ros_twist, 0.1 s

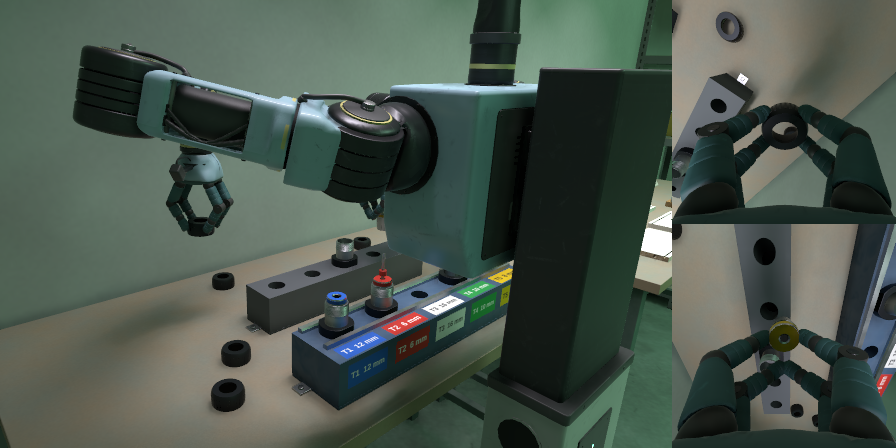R 372 -129 184, 1 0 -100, -100 1 -1, 24, tips 18 -20 129, 19 20 131, -19 5 126, -19 -5 126. L 496 224 201, 1 1 -100, 79 61 1, 26, tips 20 21 129, 19 -21 130, -19 -22 130, -19 23 130. Base. Camera -336 631 490, 71 -64 -31, -66 -75 2

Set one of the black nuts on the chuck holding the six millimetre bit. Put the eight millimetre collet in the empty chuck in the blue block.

right_twist: {linear: {x: -0.056, y: -0.003, z: 0.002}, angular: {x: 0.00, y: 0.00, z: 0.00}}
right_gripper: {position: 0.009}
right_thumb: {thumb_x: 0.000, thumb_y: 0.000, thumb_z: 0.000}
right_index: {index_x: 0.000, index_y: 0.000, index_z: 0.000}
right_middle: {middle_x: 0.000, middle_y: 0.000, middle_z: 0.000}
right_ring: {ring_x: 0.000, ring_y: 0.000, ring_z: 0.000}
left_twist: {linear: {x: -0.201, y: -0.094, z: 0.033}, angular: {x: -0.03, y: -0.01, z: 0.47}}
left_gripper: {position: 0.011}
left_thumb: {thumb_x: 0.000, thumb_y: 0.000, thumb_z: 0.000}
left_index: {index_x: 0.000, index_y: 0.000, index_z: 0.000}
left_middle: {middle_x: 0.000, middle_y: 0.000, middle_z: 0.000}
left_ring: {ring_x: 0.000, ring_y: 0.000, ring_z: 0.000}
cmd_vel: {linear: {x: 0.000, y: 0.000}, angular: {z: 0.00}}
